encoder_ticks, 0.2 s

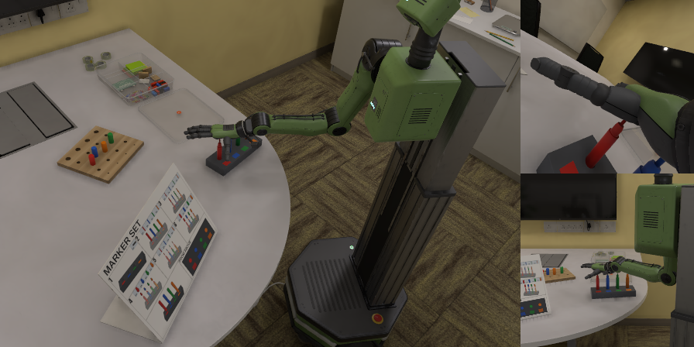R joints 4 15 91 -31 17, 591 -275 80, 46 -7 -88, 87 -13 47, 96, tips 124 12 37, 27 143 97, 4 153 102, -17 145 97. Torso joints 742. Base. Camera 706 1016 1247, -17 -69 -70, -98 16 8
2094,2218,3079,1697,2237,96,124,12,37,27,143,97,4,153,102,-17,145,97,742,0,0,2048

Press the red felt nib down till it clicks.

2093,2216,3065,1712,2236,96,124,12,37,27,143,97,4,153,102,-17,145,97,742,0,0,2048
